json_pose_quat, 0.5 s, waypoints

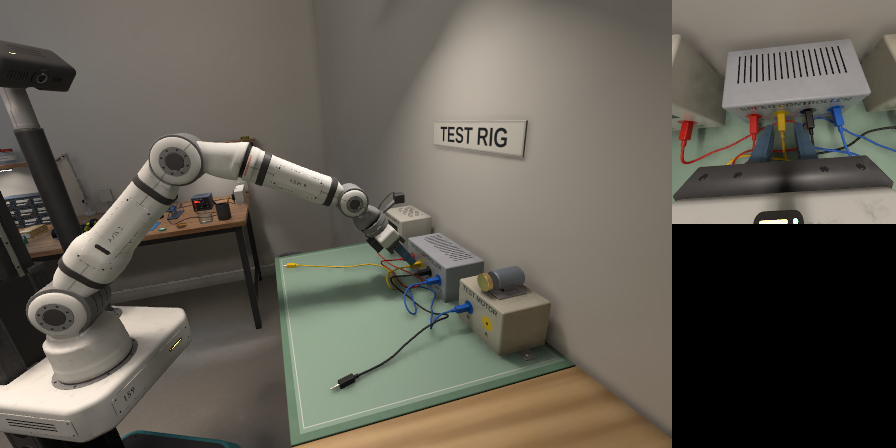R 784 286 77, 58 23 -78, 38 -93 0, 28. Camera 760 -465 442, -19 92 -33, 98 17 -9
{"arm": {"position": [0.784, 0.286, 0.077], "rotation": [0.062, -0.926, -0.181, -0.325], "gripper": 0.028}}

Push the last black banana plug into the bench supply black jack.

{"arm": {"position": [0.752, 0.211, 0.107], "rotation": [-0.028, -0.941, 0.069, -0.329]}}
